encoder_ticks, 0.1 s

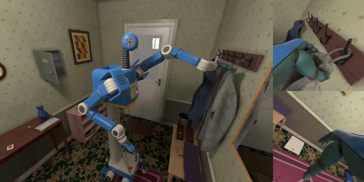R joints -54 13 -4 128 2 -40 11, 210 -301 948, 0 -4 -100, 98 -19 0, 96, tips 15 -12 123, 21 106 124, 4 106 125. L joints 126 33 -124 66 -121 72 6, 795 151 1598, 98 -1 -18, -1 -100 0, 64, tips 14 -8 124, 20 -87 125, 4 -88 125. Torso joints 871. Base. Camera 439 -826 1747, -32 86 -41, 93 36 3
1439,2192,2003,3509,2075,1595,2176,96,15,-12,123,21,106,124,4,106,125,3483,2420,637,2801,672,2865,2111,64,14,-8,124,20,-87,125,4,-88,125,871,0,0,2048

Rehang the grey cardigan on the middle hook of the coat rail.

1438,2192,2003,3509,2075,1597,2176,96,15,-12,123,21,106,124,4,106,125,3515,2442,647,2821,697,2878,2069,49,17,-37,120,20,-67,123,4,-77,123,871,0,0,2048
